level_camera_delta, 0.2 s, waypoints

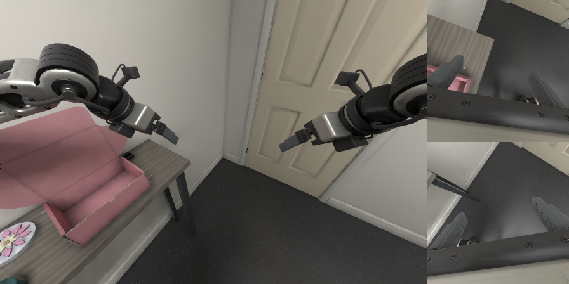R 234 231 282, -13 85 52, 97 0 25, 110. L -157 231 321, 23 85 48, 90 0 -44, 110. Base. Head 6 39. Camera 473, 0 63 78, 100 0 0

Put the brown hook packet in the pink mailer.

R500499499500500500500 L500499499500500500500 B523500500
